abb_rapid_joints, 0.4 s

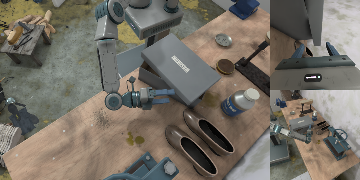R joints -36 82 40 49 46 87 -28, 286 628 121, -91 41 0, 0 0 100, 77. Torso joints 568. Camera 565 781 733, -25 -36 -90, -87 50 4
MoveAbsJ [-36.5,81.7,39.7,48.7,46.0,86.7,-28.3], vmax, fine, tool0;
g_MoveTo 77.4;
Set_torso [568.3];

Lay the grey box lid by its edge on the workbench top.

MoveAbsJ [-38.4,79.4,41.0,53.8,47.1,81.3,-29.8], vmax, fine, tool0;
g_MoveTo 41.4;
